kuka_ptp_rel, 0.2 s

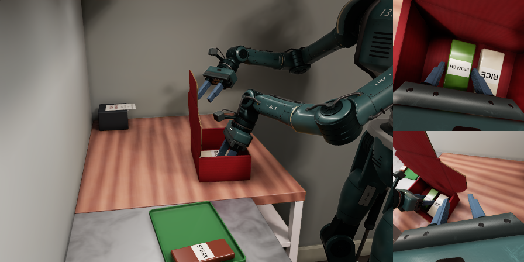R joints 35 49 -35 99 73 -49 -17, 572 -207 167, 59 56 -59, 68 -73 -1, 44. L joints 55 10 -79 79 31 -79 74, 532 5 19, 43 3 -90, 8 -100 1, 63. Torso joints 491. Base. Camera 655 1067 508, -4 -94 -34, -100 4 0

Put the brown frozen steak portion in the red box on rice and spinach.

R: PTP_REL {A1 -0.05, A2 0.06, A3 0.02, A4 0.11, A5 -0.02, A6 0.03, A7 0.05}
L: PTP_REL {A1 2.08, A2 1.15, A3 2.02, A4 4.78, A5 1.84, A6 -4.89, A7 -0.12}
